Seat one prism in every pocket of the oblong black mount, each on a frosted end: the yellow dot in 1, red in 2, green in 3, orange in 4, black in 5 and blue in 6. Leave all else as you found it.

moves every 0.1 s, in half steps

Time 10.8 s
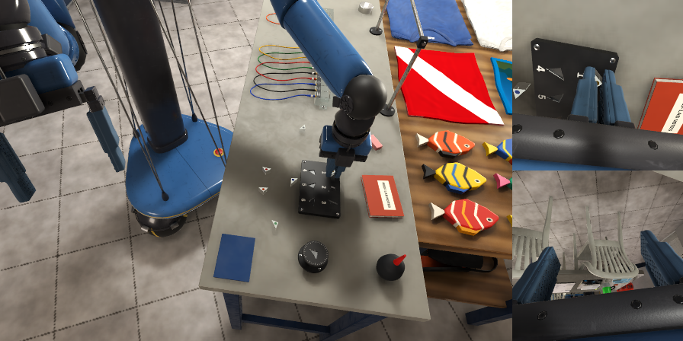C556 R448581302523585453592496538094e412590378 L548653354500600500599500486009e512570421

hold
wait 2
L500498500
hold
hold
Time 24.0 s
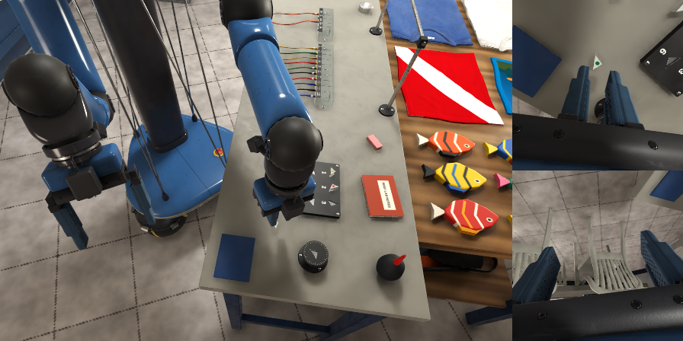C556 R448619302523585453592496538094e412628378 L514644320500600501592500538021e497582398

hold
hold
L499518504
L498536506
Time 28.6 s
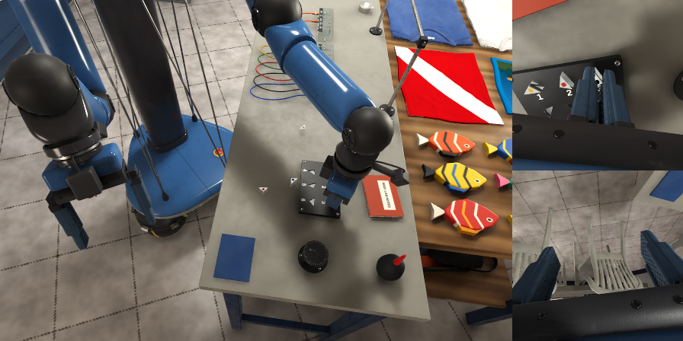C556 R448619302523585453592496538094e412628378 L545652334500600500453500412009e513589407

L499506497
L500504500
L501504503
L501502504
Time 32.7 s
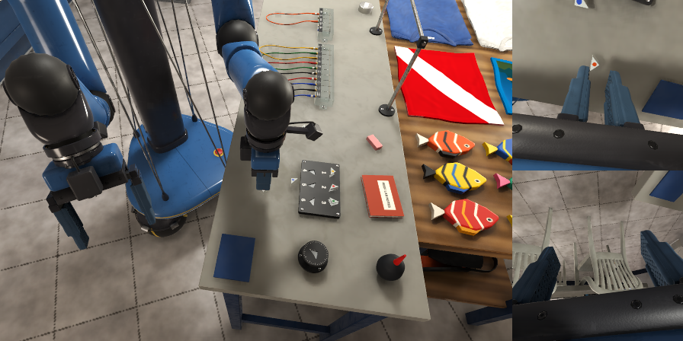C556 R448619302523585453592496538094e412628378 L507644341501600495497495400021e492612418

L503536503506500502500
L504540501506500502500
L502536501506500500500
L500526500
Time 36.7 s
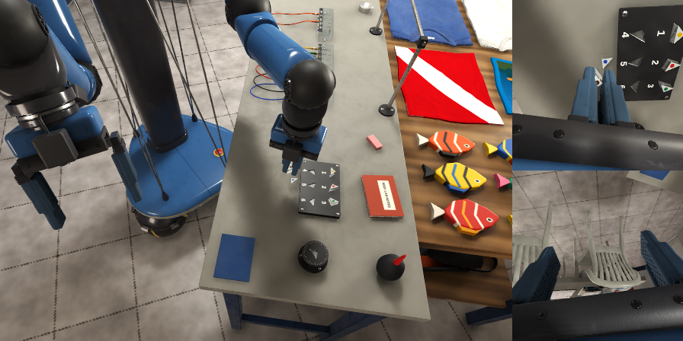C556 R448600302523585453592496538094e412609378 L523642349500600500596500474009e498597423

L541502521501398498500
L542506520500398500500
L544518520500398500500
L538528518500408500500
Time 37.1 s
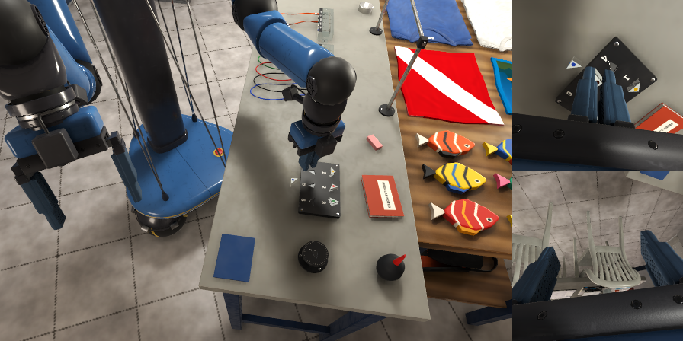C556 R448600302523585453592496538094e412609378 L533644353500600501587500550009e502597426

L529532515498424499500
L516524510498452499500
L505508504500482500500
hold
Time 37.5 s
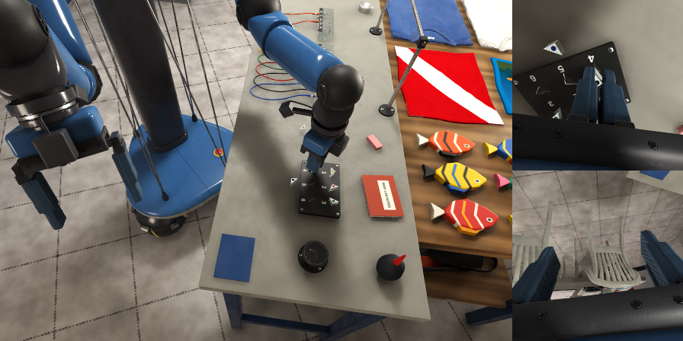C556 R448600302523585453592496538094e412609378 L537649355500600500562500579009e504598428

L498498499500500500500
hold
hold
L500508500
L501518503
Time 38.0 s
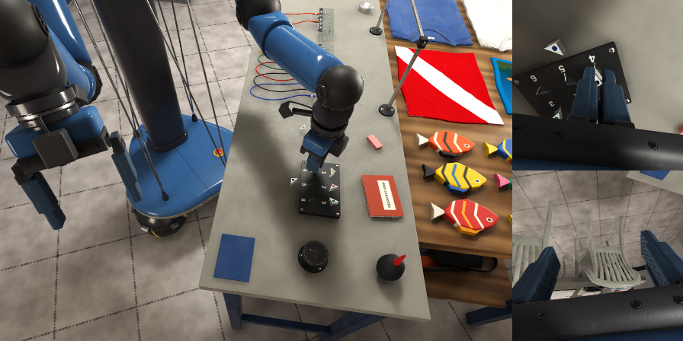C556 R448600302523585453592496538094e412609378 L537650355500600500562500579009e504598427

L501518503
L502510501
L500504500
L496504499
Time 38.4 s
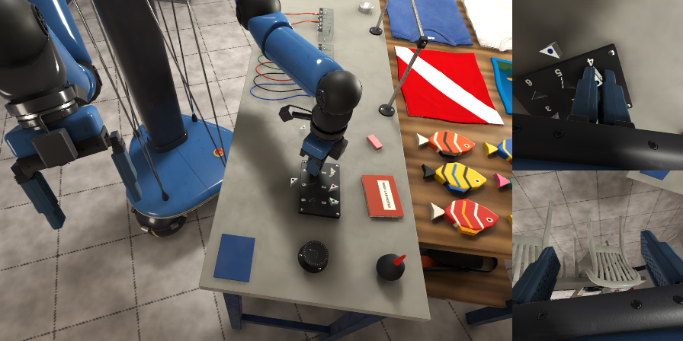C556 R448600302523585453592496538094e412609378 L537652355500600500562500579009e504598428

L497504497
L499502496
L501502498
L502504501
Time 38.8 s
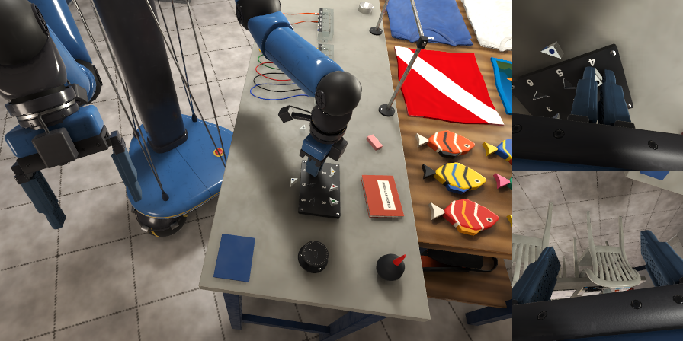C556 R448600302523585453592496538094e412609378 L537652355500600500562500579009e504598427

L501504503
L501502504
L499500502
L498504499
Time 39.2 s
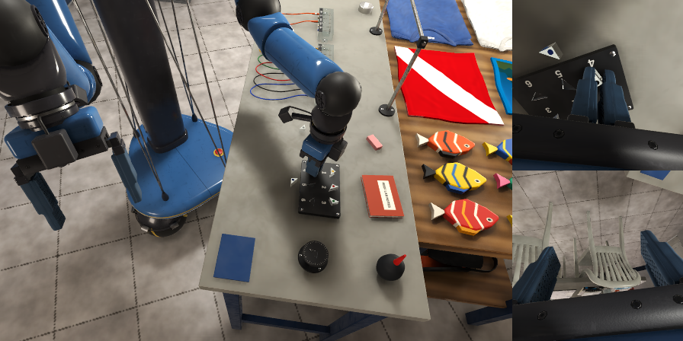C556 R448600302523585453592496538094e412609378 L537653355500600500562500579009e504599428

L498504499
hold
hold
L500502500500500500512
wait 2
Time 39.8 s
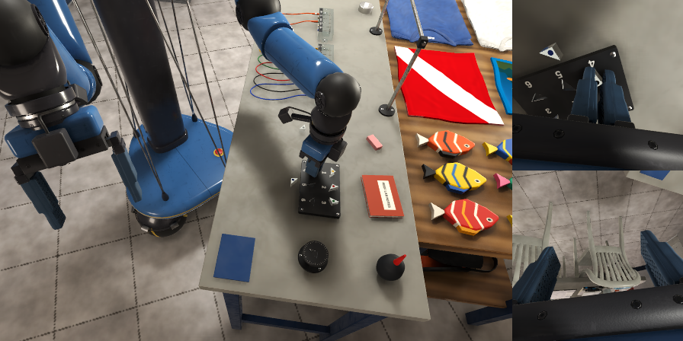C556 R448600302523585453592496538094e412609378 L537653355500600500562500579009e504598428

hold
hold
hold
L500472500
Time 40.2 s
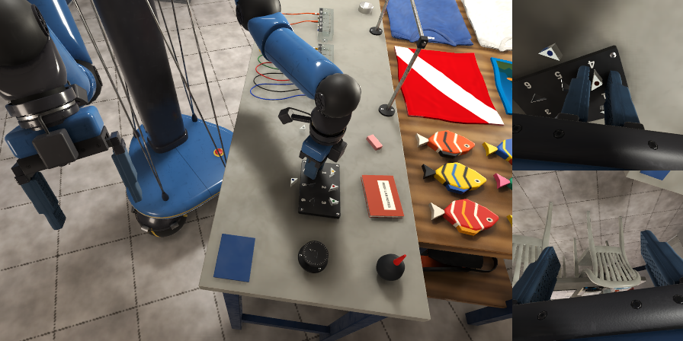C556 R448600302523585453592496538094e412609378 L537653355500600500562500579021e504598428

L499446504500496500500
L498448518498474499500
L498462535498448499500
L497476554496428499500
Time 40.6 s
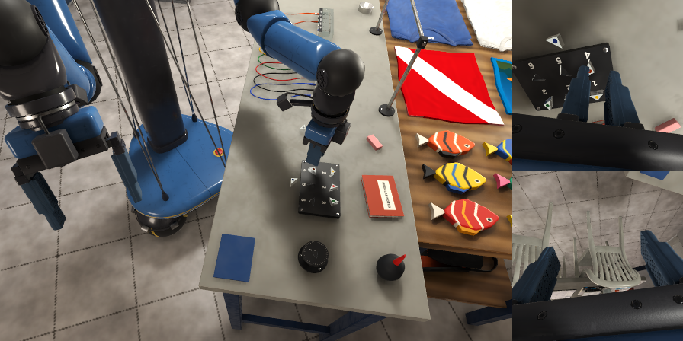C556 R448600302523585453592496538094e412609378 L537643359500600499544501590021e503601431

L496490569496416499500
L496498575496412501500
L495500573494412500500
L495502573491412501500
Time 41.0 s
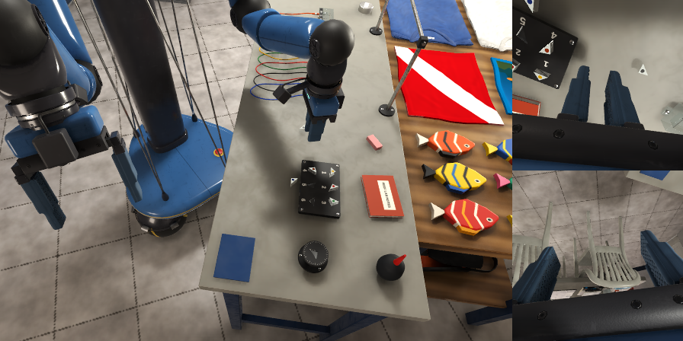C556 R448600302523585453592496538094e412609378 L536642375503600495480506598021e499610444

L495502571490416503500
L496508558495428502500
L498514542499444504500
L499510521499470502500
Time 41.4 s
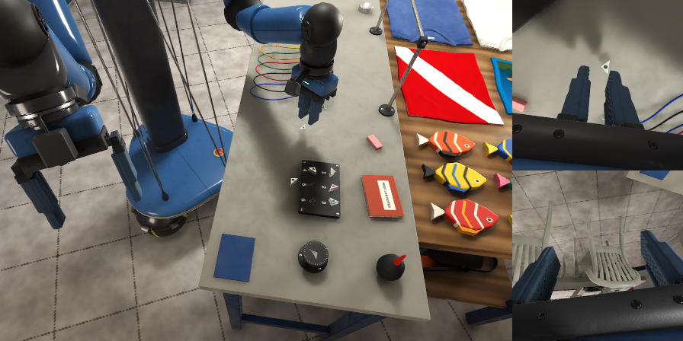C556 R448600302523585453592496538094e412609378 L535643388505600492431509572021e494615455

L501504504500490500500
hold
hold
L496516501507502505500
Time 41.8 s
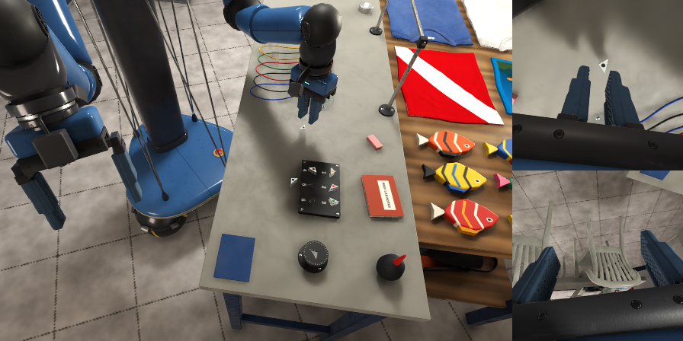C556 R448600302523585453592496538094e412609378 L536644388505600492428509569021e494615456

L494536500512502509500
L494540498511500506500
L496536499505500504500
L498526499
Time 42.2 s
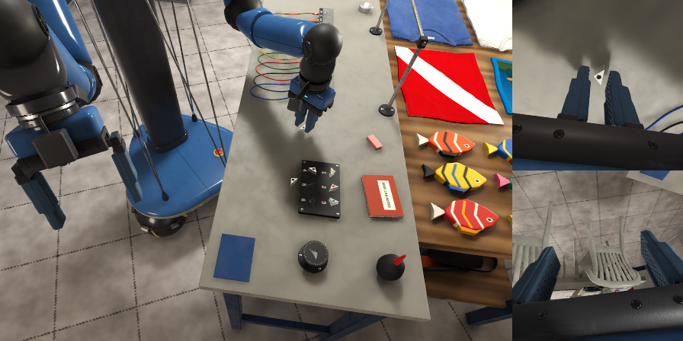C556 R448600302523585453592496538094e412609378 L534652388500600500428500570021e495614454

L499516502500500500500
L499506502
L500502500
hold
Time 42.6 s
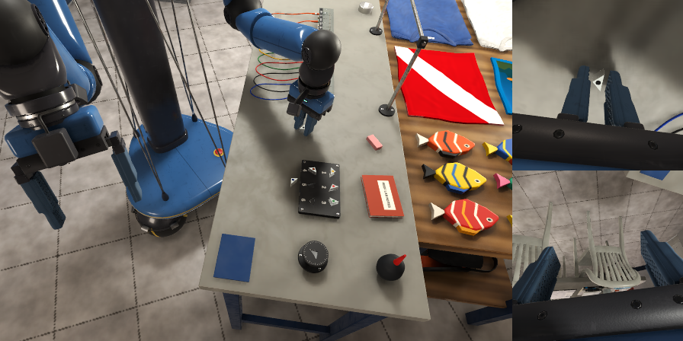C556 R448600302523585453592496538094e412609378 L534654388500600500428500570021e495615455

hold
L500498500500500500479
hold
hold
hold
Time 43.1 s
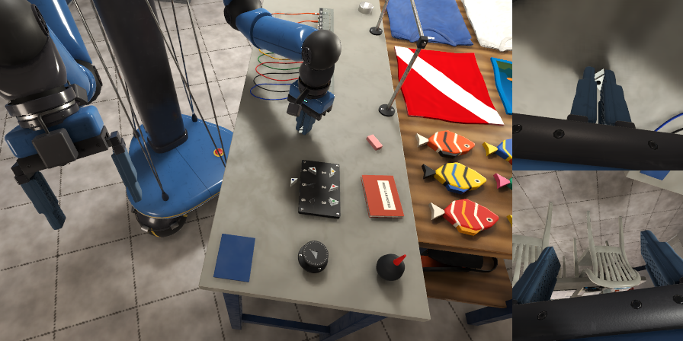C556 R448600302523585453592496538094e412609378 L534654388500600500428500570010e495615455

hold
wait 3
L500468500495500496500
L500438494491502495500
L501442475493508495500
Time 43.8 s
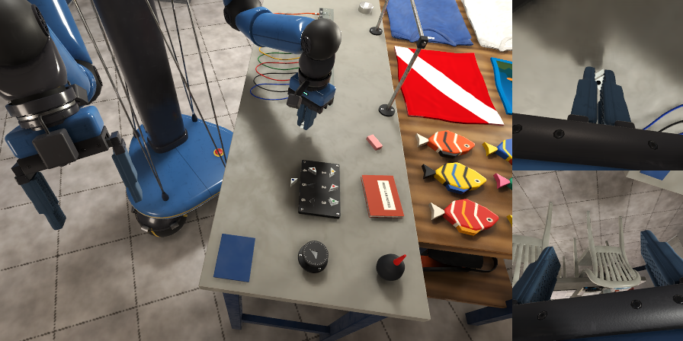C556 R448600302523585453592496538094e412609378 L535648387502600496429505570009e495615455

L502460454497518497500
L504478431504524501500
L505494417511528506500
L504500408509530505500
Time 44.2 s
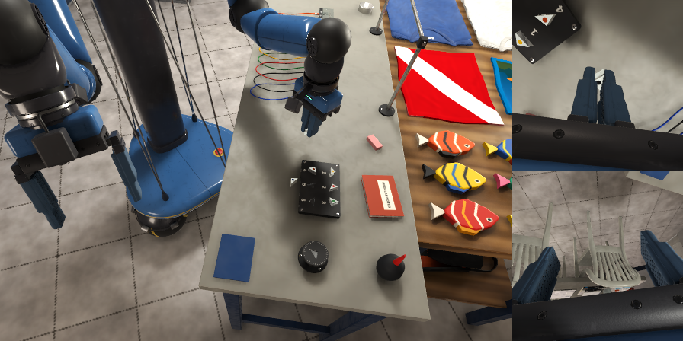C556 R448600302523585453592496538094e412609378 L535642373501600499442502581009e500608441

L505498406504530501500
L504500408500530500500
L503506410498530499500
L503526427496526499500
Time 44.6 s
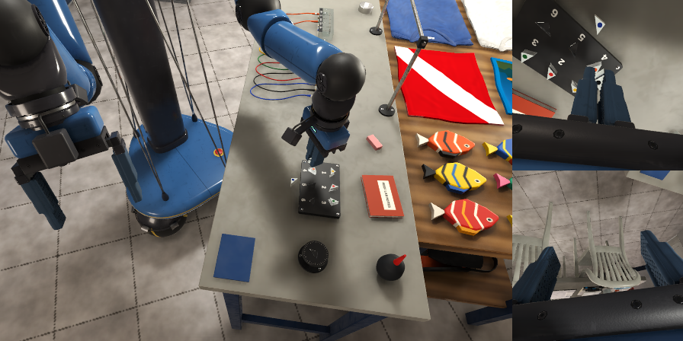C556 R448600302523585453592496538094e412609378 L535643352500600501462499593009e504596424

L504542448496518499500
L501532473498510499500
hold
hold
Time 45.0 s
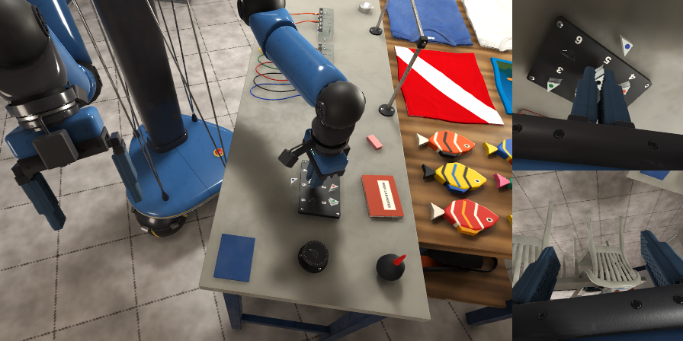C556 R448600302523585453592496538094e412609378 L536649345500600500471500596009e505590419

hold
L500512500
L502522501
L501518498
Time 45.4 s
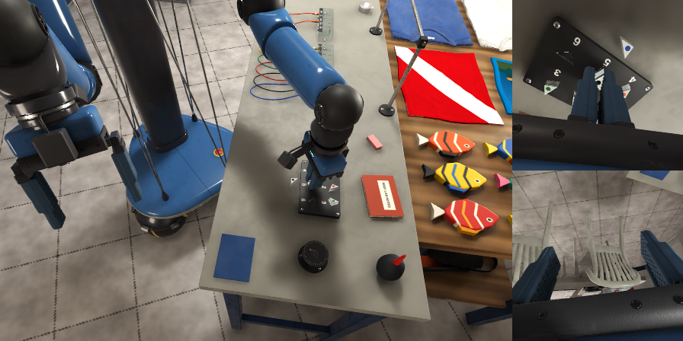C556 R448600302523585453592496538094e412609378 L536651345500600500470500596009e505590419

L501508498
L501504503
L501504504
L499502504
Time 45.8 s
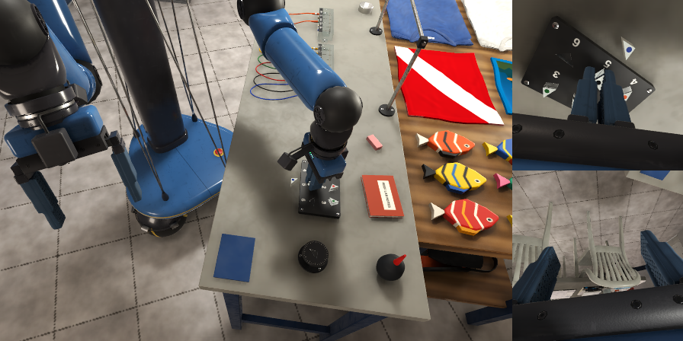C556 R448600302523585453592496538094e412609378 L536652345500600500471501596009e505591419

L497500503
L497498501
L498498499
L501498498
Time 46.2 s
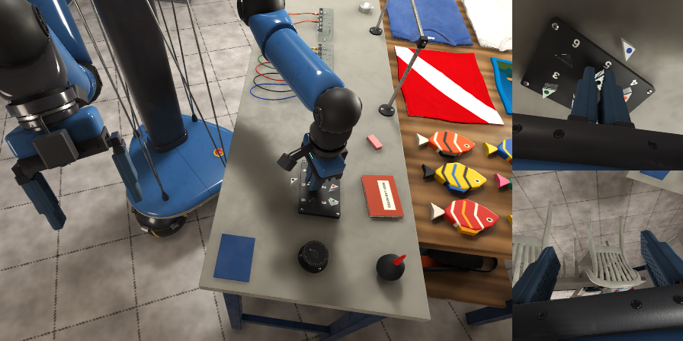C556 R448600302523585453592496538094e412609378 L536652345500600500470500596009e505591419

L503500499
L502502501
L499506502
hold
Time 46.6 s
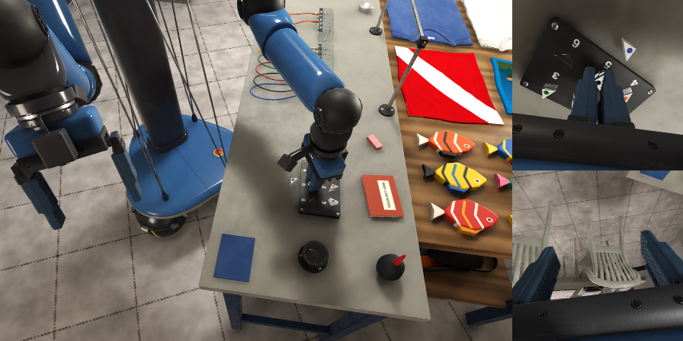C556 R448600302523585453592496538094e412609378 L536653345500600500470500596009e505590419

hold
L500504500500500500512
hold
hold
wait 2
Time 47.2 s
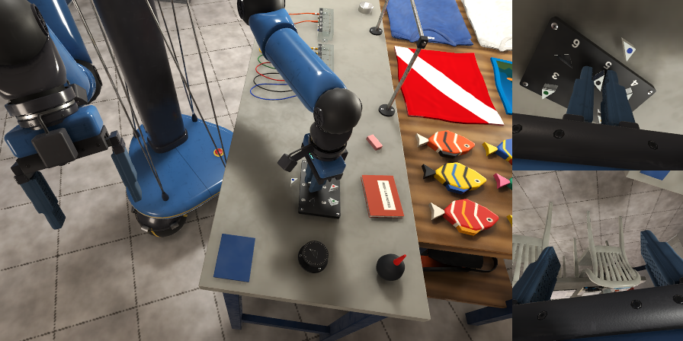C556 R448600302523585453592496538094e412609378 L536653345500600500470500596021e505590419

hold
hold
hold
hold
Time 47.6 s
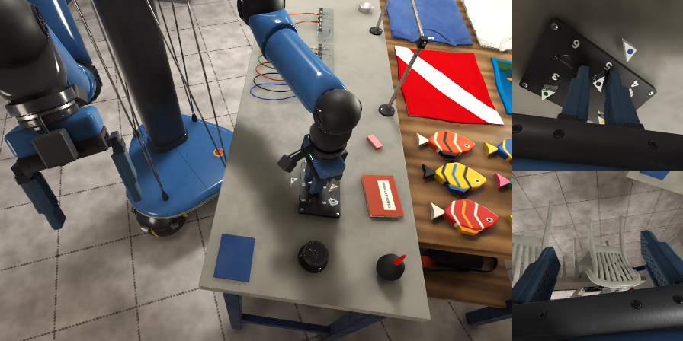C556 R448600302523585453592496538094e412609378 L536653345500600500470500596021e505591419

L499472502
L495446502500496500500
L478446507500474500500
L460460515500452500500
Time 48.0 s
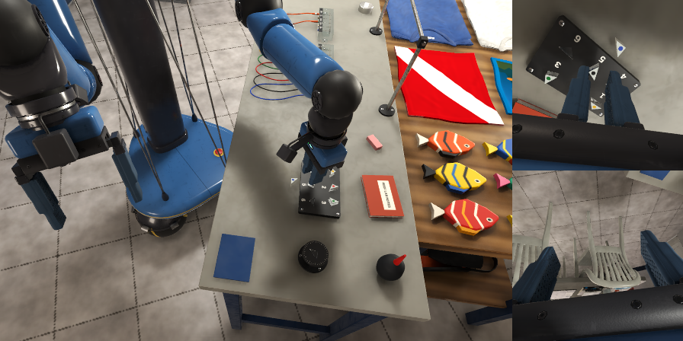C556 R448600302523585453592496538094e412609378 L533644346501600499457501591021e504592420

L453484517502446501500
L457506514502452501500
L475510510500470500500
L492504504
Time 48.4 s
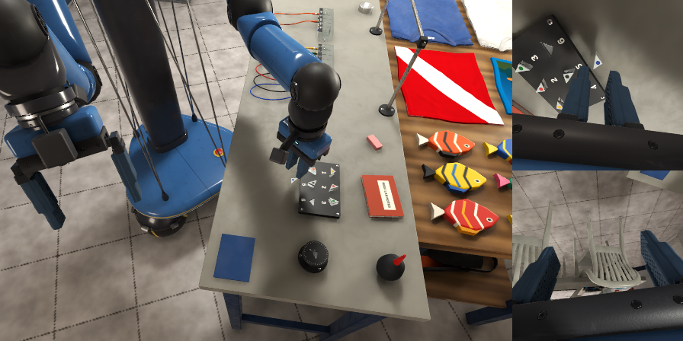C556 R448600302523585453592496538094e412609378 L525644349501600500433501574021e499597424

hold
hold
L495516496
L490536492
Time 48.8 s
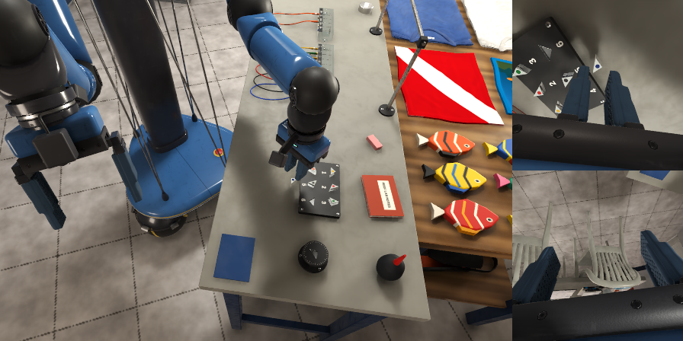C556 R448600302523585453592496538094e412609378 L525647349500600500433500575021e499597424

L492540493
L495536496
L499526497
L500518500
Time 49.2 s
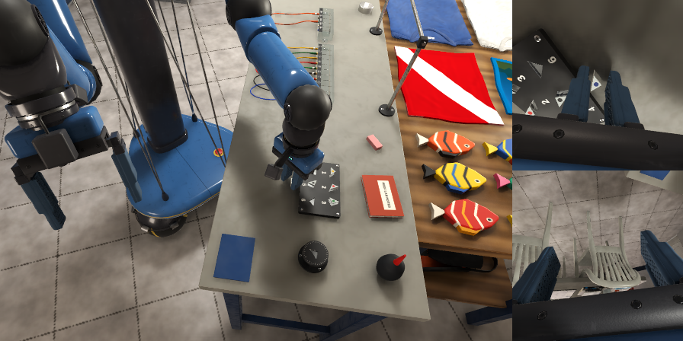C556 R448600302523585453592496538094e412609378 L524654348500600500433500575021e498597423

hold
hold
hold
L499504502501500503479
hold
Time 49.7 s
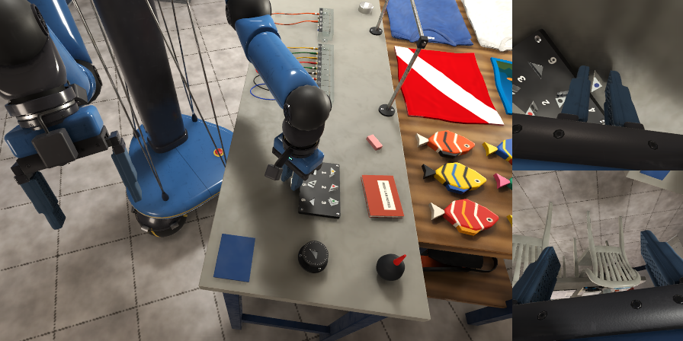C556 R448600302523585453592496538094e412609378 L524654348500600500433500575021e498597423

hold
L499504502500500500500
hold
hold
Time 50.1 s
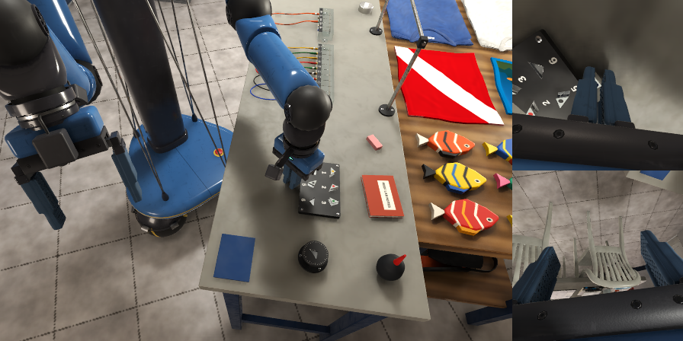C556 R448600302523585453592496538094e412609378 L524654347500600500433501575009e498597424

hold
hold
L499470502
L503438497502494501500
L520438473500462500500
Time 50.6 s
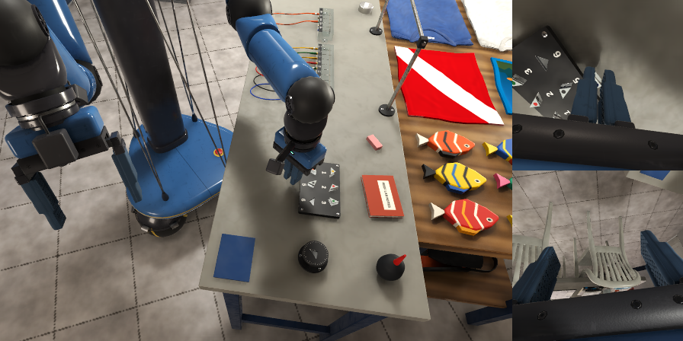C556 R448600302523585453592496538094e412609378 L524649347500600500433500574009e499596423

L539460452500434500500
L539494451500436500500
L532524459500448500500
L528536465498454499500
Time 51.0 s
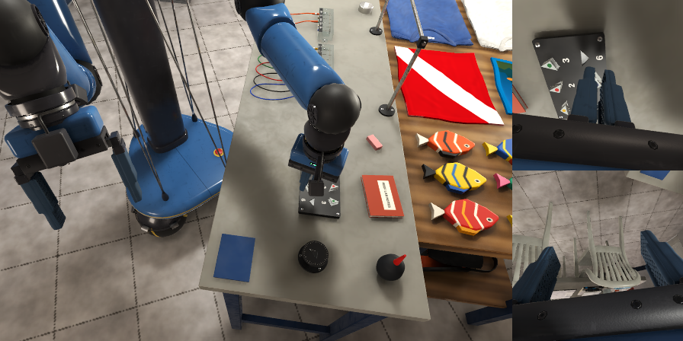C556 R448600302523585453592496538094e412609378 L532645337500600501407499535009e504583412

L519524477498470499500
L507508492498488499500
hold
hold
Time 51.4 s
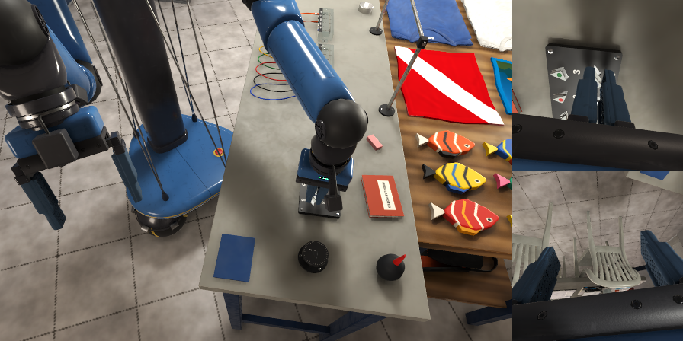C556 R448600302523585453592496538094e412609378 L534648334500600500402500522009e506576408

L498512499500502500500
L498524499
L498518499
L498506499
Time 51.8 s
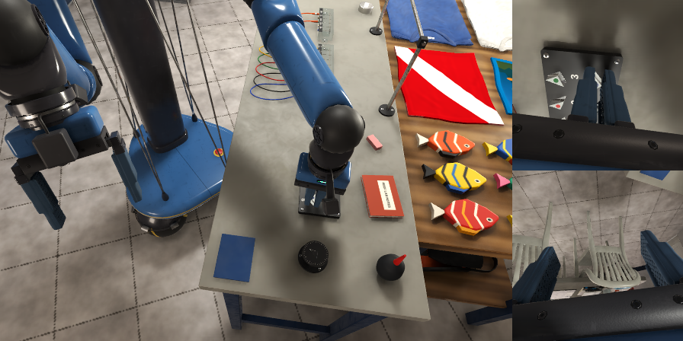C556 R448600302523585453592496538094e412609378 L534651334500600500403500523009e507575407

L499504502
L504504501
hold
L504504501
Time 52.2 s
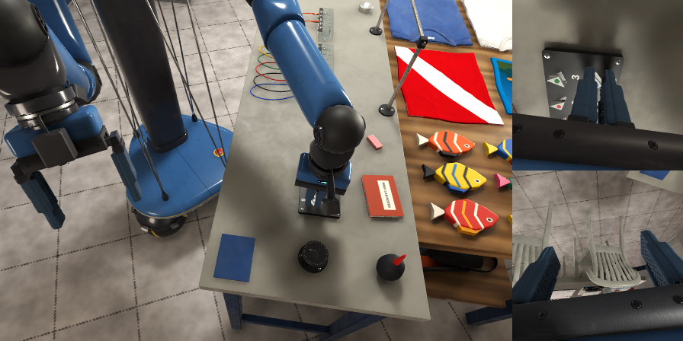C556 R448600302523585453592496538094e412609378 L534651334500600500403500523009e507574407

L501504503
L499504504
L497504503
L496502501
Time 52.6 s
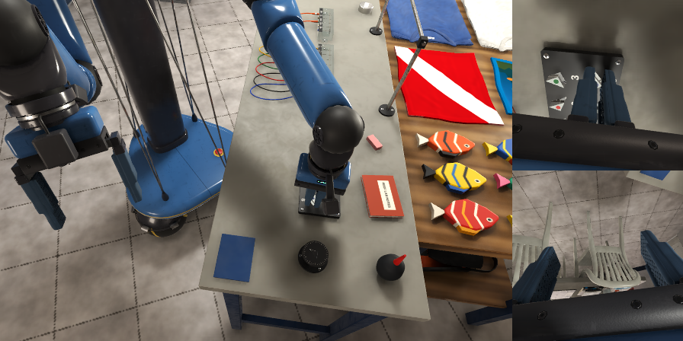C556 R448600302523585453592496538094e412609378 L534652334500600500403500523009e507575408

L498502499
L500504500
hold
hold
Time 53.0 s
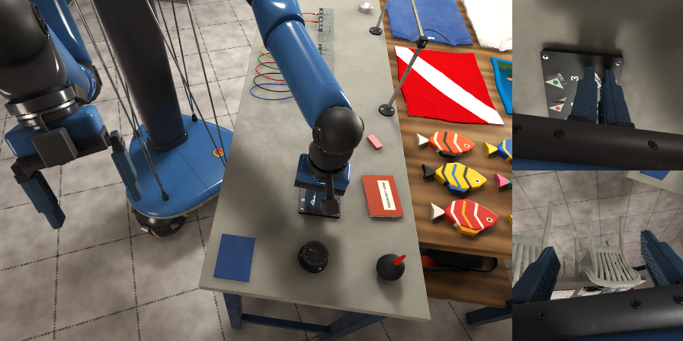C556 R448600302523585453592496538094e412609378 L534652334500600500403500523009e507574407

hold
L499504502500500500512
hold
hold
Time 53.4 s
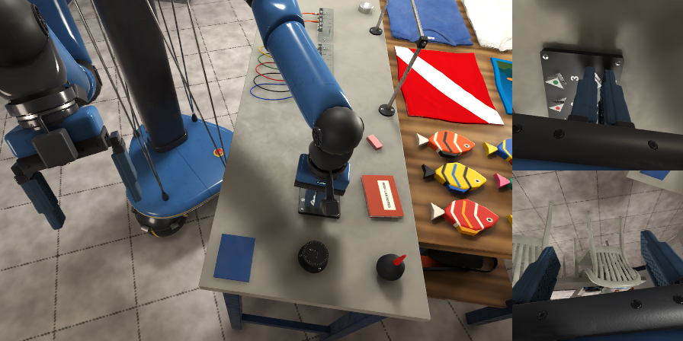C556 R448600302523585453592496538094e412609378 L534652334500600500403500523009e507574407

hold
hold
hold
hold
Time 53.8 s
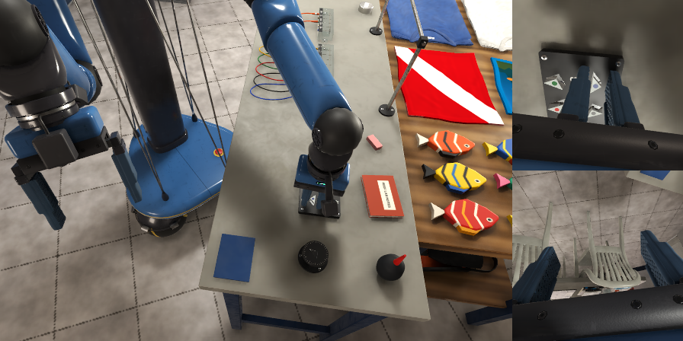C556 R448600302523585453592496538094e412609378 L534653334500600500403500523021e507574407

L500498500
hold
hold
hold
L500470500500500500507
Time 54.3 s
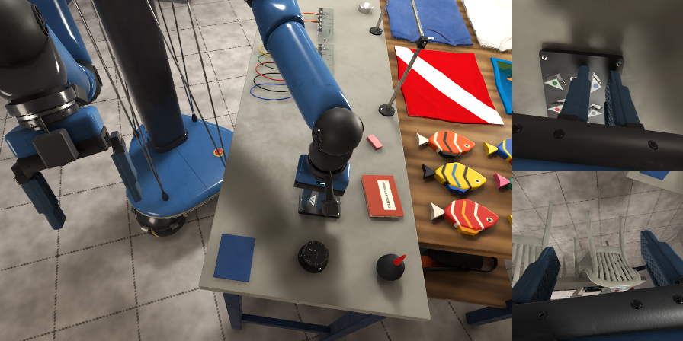C556 R448600302523585453592496538094e412609378 L534653334500600500403500523021e507574407

L499442502
L494432517
L488434534
L484434543
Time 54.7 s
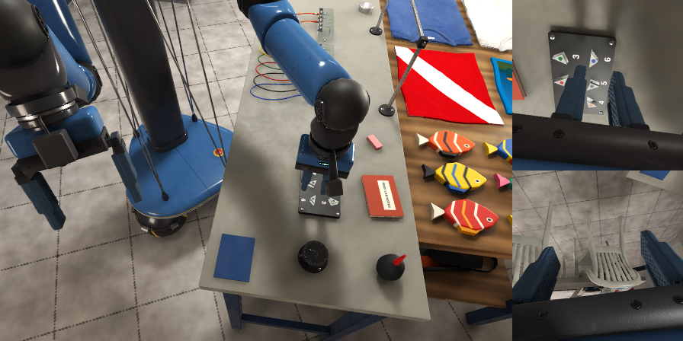C556 R448600302523585453592496538094e412609378 L533639338500600500403500523028e505584413

L481430546
L482434543
L490462526
hold
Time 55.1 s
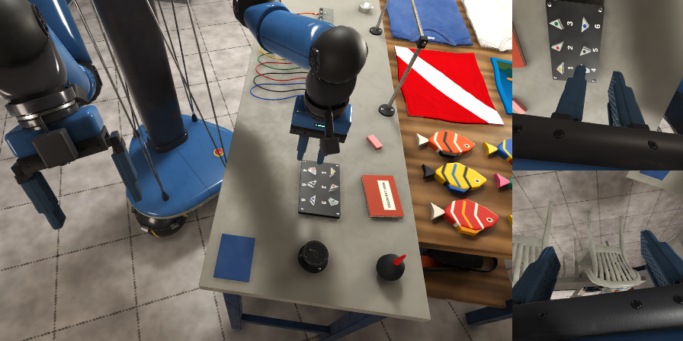C556 R448600302523585453592496538094e412609378 L530626346501600499403501523028e503590418

hold
hold
hold
hold
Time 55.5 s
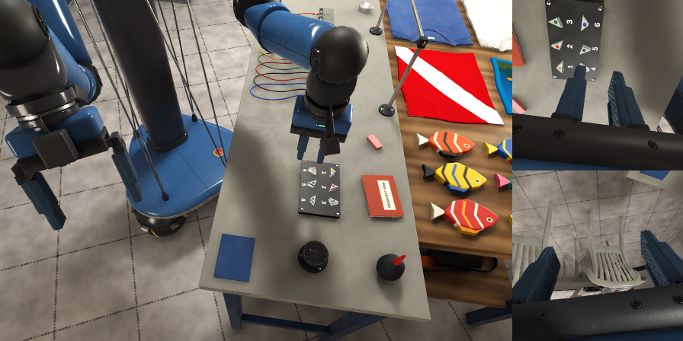C556 R448600302523585453592496538094e412609378 L530627346500600500403500523028e503590418

hold
hold
hold
hold
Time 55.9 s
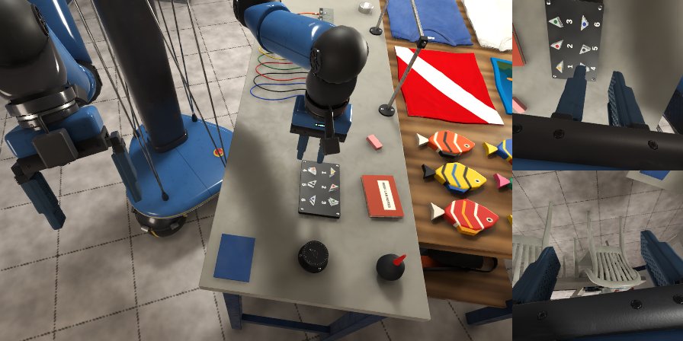C556 R448600302523585453592496538094e412609378 L530627346500600500403500523028e503590418

hold
hold
